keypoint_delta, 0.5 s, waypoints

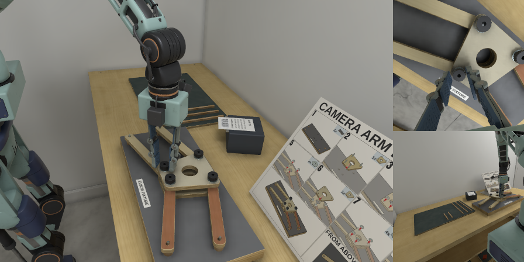R -58 442 558, 0 100 1, 95 1 -30, 32. Base. Camera 541, 3 53 85, 100 -5 0

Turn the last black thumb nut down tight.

R481426506474500501527500498 B500500500
